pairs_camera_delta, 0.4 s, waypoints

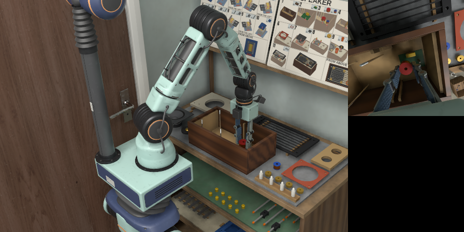R 282 101 1775, 7 86 51, 66 35 -67, 39. Base. Camera 1090, -7 -86 -51

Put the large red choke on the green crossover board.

position x=+1 y=+10 z=+5 grip=-8 | base forward=+0 left=+0 turn_left=+0.0
